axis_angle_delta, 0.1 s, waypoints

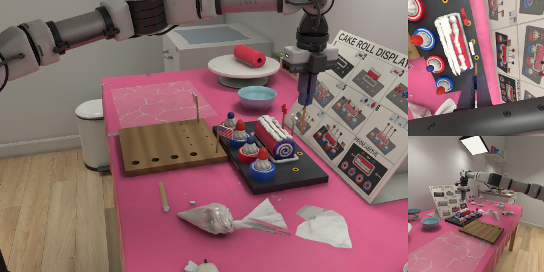R 915 -33 926, 0 0 -100, 100 -2 0, 6. Base. Camera 455 -801 1280, 24 86 -46, 96 -28 -1

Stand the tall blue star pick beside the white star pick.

position: 0.2 0.0 -1.0; rotation: 0.13 -0.89 -0.43 0.7; gripper: 0.0
base: 0.0 0.0 0.0
